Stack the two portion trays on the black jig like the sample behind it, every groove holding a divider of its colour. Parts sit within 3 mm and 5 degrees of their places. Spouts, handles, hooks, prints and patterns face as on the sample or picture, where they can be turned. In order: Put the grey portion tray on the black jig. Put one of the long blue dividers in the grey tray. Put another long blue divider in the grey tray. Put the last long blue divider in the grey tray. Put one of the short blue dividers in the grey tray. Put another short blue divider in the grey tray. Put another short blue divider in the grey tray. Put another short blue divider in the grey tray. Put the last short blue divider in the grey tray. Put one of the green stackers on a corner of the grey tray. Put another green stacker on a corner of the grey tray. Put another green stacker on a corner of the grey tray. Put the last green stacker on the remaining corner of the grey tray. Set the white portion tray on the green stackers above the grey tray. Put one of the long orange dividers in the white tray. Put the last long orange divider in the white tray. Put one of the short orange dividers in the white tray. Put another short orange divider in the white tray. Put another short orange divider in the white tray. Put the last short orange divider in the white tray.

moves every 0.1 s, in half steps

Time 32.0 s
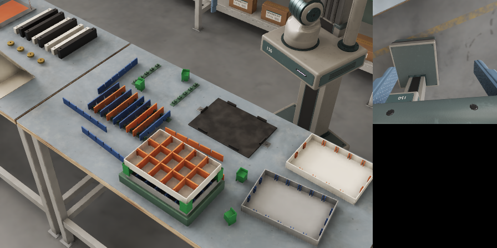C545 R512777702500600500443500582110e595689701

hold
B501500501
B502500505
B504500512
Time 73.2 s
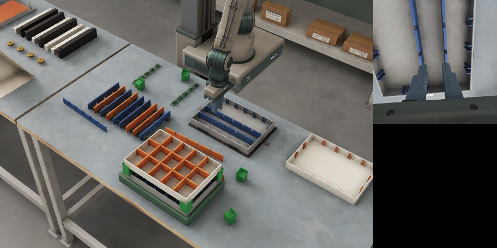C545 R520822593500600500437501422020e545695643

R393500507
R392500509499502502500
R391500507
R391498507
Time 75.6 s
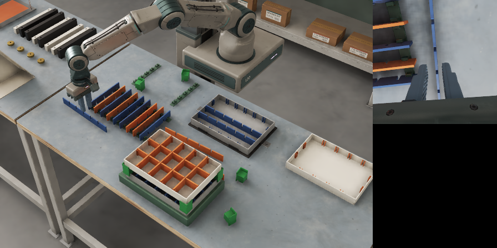C545 R399826599501600500434501425020e477741632

R500508500
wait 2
R500500500
hold
R500502500
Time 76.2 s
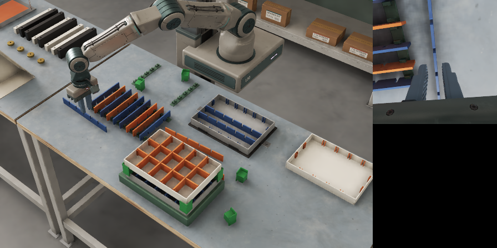C545 R399827599500600500434500425020e477742631

R501510498
R501522498
R501536498
R498542499
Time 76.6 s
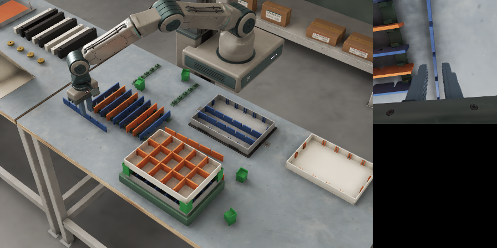C545 R399831599500600500434500425020e476744631

R498538499
R500528500
R502516501
hold
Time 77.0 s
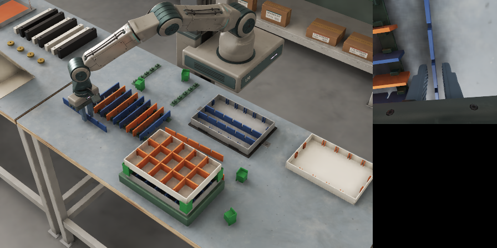C545 R399838599500600500434500425020e475747630

hold
R501498498500500500480
hold
hold
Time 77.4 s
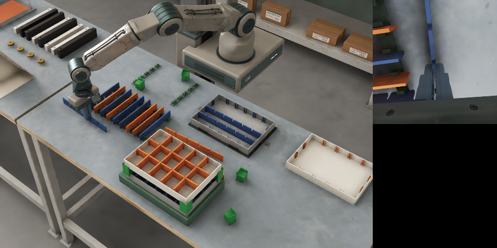C545 R399837598500600500434500425003e475747630

hold
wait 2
R500490500
R500476500
R504456500
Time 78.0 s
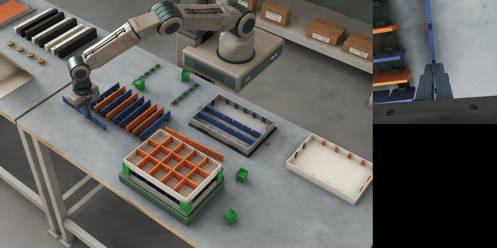C545 R399834598500600500434500425003e475746630

R513440500e519464498
R534438500e536446496
R557448498e549432496
R583466496499498497500e561424495
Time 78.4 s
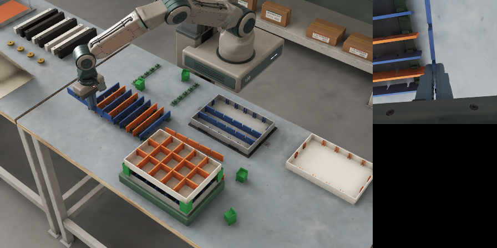C545 R408823598500600500434500425003e482735630

R601482496
R610494496
R612496497
R610496496498498499500
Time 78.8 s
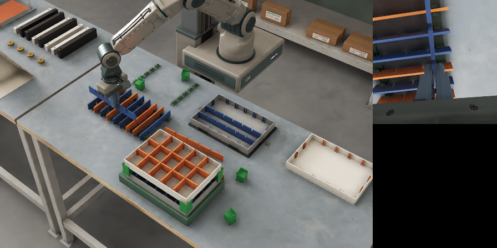C545 R430821598501600499434500425003e497720630

R611494494
R611496494
R613496495501500498500
R611496494499498497500
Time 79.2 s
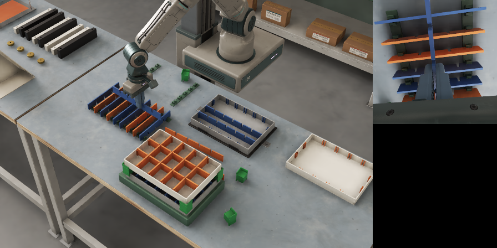C545 R454821597501600499435500424003e511709633

R611494494499498497500
R611496494
R612496493
R611496494499498497500
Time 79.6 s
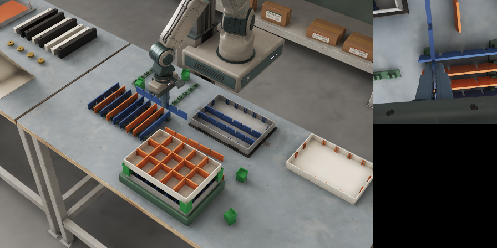C545 R477820596502600498436500423003e523701638

R611496494
R611496494
R614496493
R613496495499498497500
